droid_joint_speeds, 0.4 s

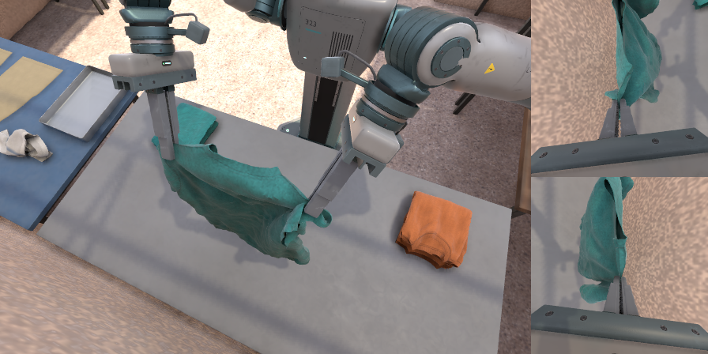R joints 143 30 -118 90 112 -61 -30, 707 -140 546, 59 19 -79, 81 -15 57, 3. L joints 123 34 -86 91 93 -81 -26, 707 137 546, 59 -22 -77, -81 -15 -57, 5. Torso joints 693. Base. Camera 856 142 979, -35 -21 -91, -39 92 -6

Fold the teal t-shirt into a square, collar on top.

[0.00, 0.00, 0.00, 0.00, 0.00, 0.00, 0.00, 0.97, 0.00, 0.00, 0.00, 0.00, 0.00, 0.00, 0.00, 0.94, 0.000, 0.000, 0.000, 0.000]
